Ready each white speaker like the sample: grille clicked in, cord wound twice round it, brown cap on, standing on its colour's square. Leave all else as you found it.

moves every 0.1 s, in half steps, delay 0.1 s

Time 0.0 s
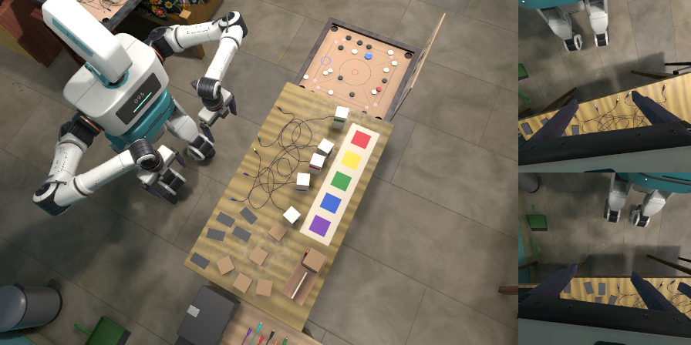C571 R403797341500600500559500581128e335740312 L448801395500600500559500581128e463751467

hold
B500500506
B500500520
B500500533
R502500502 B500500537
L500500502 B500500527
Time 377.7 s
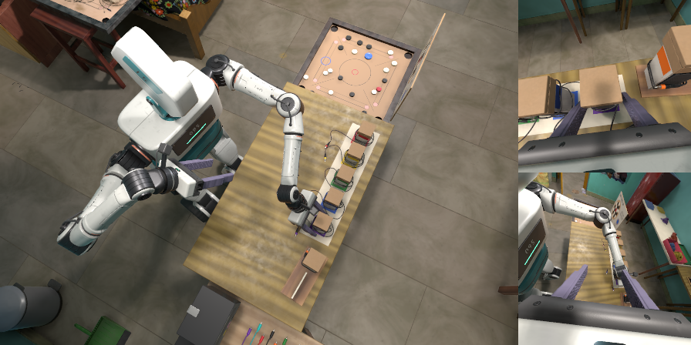C571 R459743332560571537573470439080e361737283 L539849309546585476453500412082e512772397

L490480505
L485470509
L477458514
L471446516
L465434519
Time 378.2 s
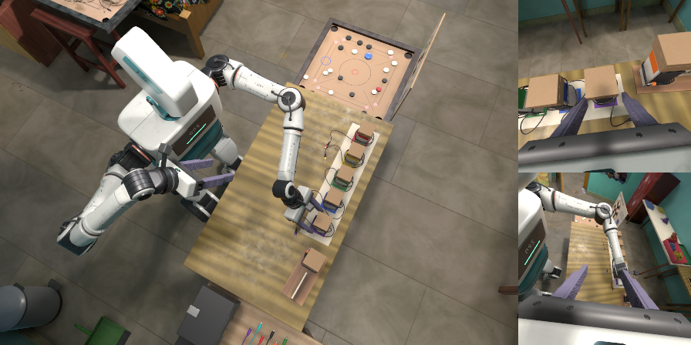C571 R459743332560571537573470439080e361737283 L534841311546585475453500412082e513767400

L461426521
L462426523e497448516
L461430521
L469444516
L481466509
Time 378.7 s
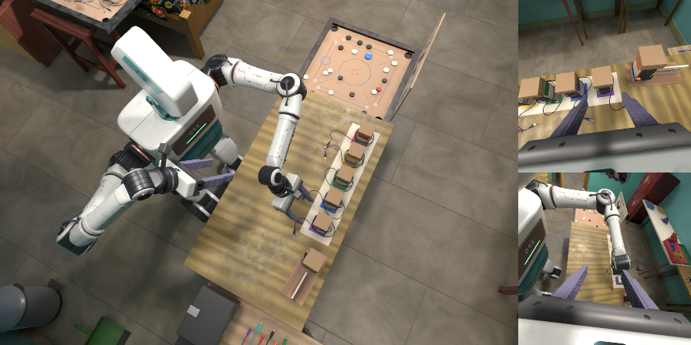C571 R459743332560571537573470439080e361737283 L524822317546585475453500412082e513755405

L492482505
hold
hold
L500500500
hold
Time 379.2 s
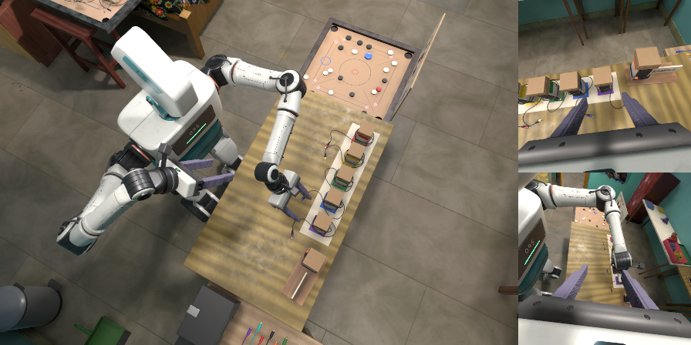C571 R459743332560571537573470439080e361737283 L522818318546585476453500412082e512752406

hold
hold
hold
L500502500
hold
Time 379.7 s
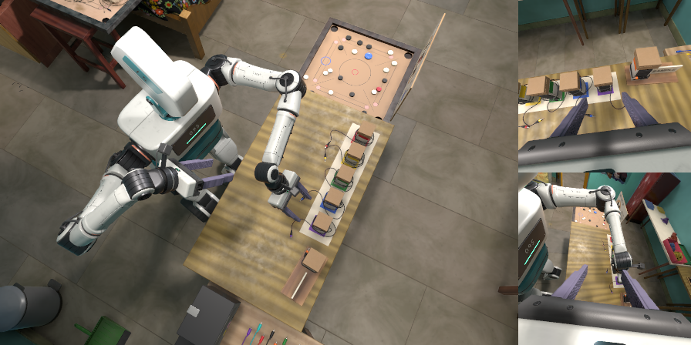C571 R459743332560571537573470439080e361737283 L522818318546585476453500412082e512752406

hold
hold
hold
hold
hold
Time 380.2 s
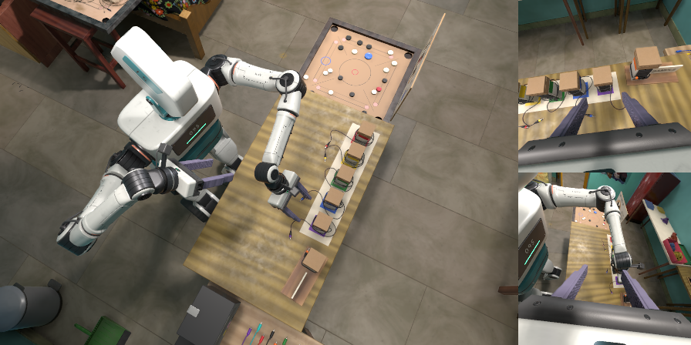C571 R459743332560571537573470439080e361737283 L522818318546585476453500412082e512752406

hold
hold
hold
hold
hold
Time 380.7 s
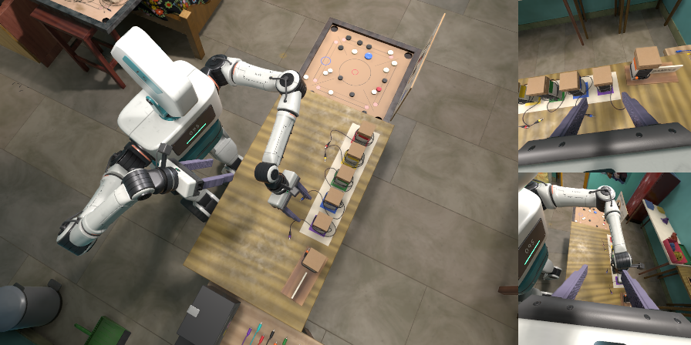C571 R459743332560571537573470439080e361737283 L522818318546585476453500412082e512752406

hold
hold
hold
hold
hold
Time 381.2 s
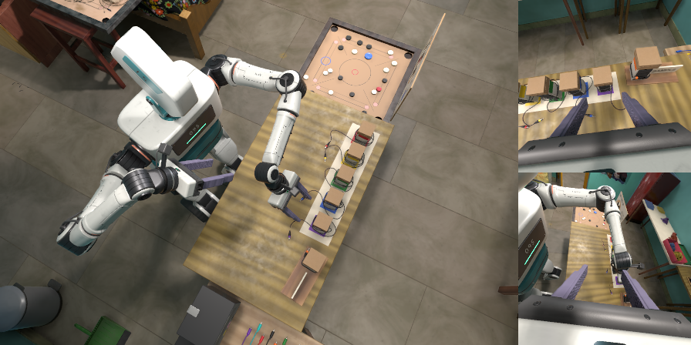C571 R459743332560571537573470439080e361737283 L522818318546585476453500412082e512752406

hold
hold
hold
hold
hold
